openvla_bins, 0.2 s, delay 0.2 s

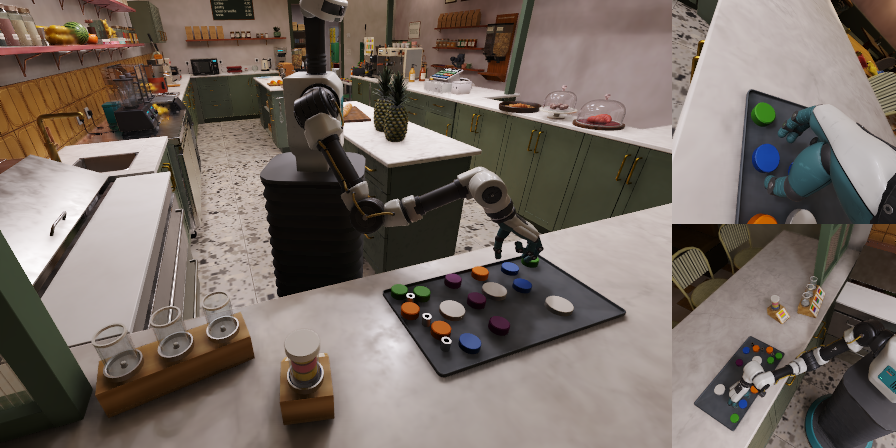R 474 84 905, 2 88 48, 99 4 -11, 55, tips 15 12 124, 24 81 126, 6 82 125, -10 40 66, -22 39 60. Base. Camera 580, -2 -88 -48

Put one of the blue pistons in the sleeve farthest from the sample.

130 140 136 128 128 128 146 128 128 128 128 128 128 128 128 128 128 128 128 128 128 128 128 128 128
